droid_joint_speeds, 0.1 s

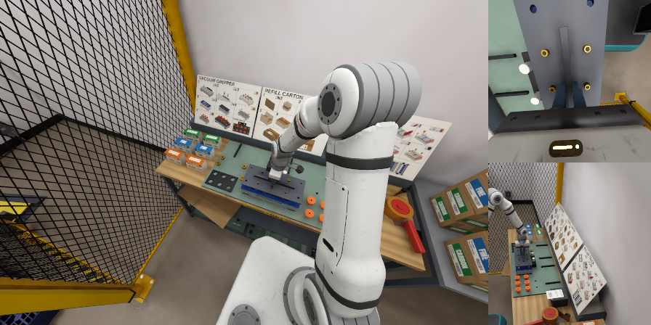R joints -34 31 122 0 27 -62, 425 246 907, 0 0 -100, -100 -10 0, 12. Torso joints 549. Base. Camera -9 185 1573, 55 28 -79, 46 -89 0

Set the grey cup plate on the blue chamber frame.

[0.01, 0.00, 0.00, 0.01, 0.00, -0.01, 1.00, 0.000, 0.000, 0.000, 0.00]
